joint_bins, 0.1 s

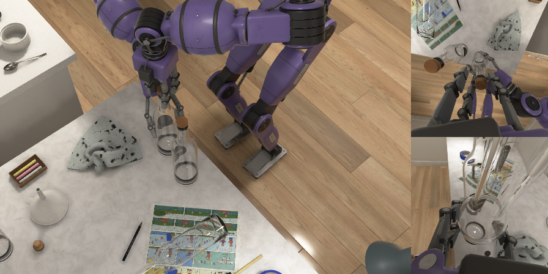R joints 99 54 -83 119 -139 32 -138, 537 145 134, 30 73 -61, 92 -39 -1, 72. L joints -22 147 62 99 124 -79 75, 544 141 325, 0 0 -100, 42 -91 0, 44. Torso joints 388. Camera 999 894 1526, -33 -40 -86, -77 64 -1

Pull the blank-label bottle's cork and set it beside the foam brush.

128 128 128 128 128 128 128 125 128 128 128 128 128 128 128 10 128
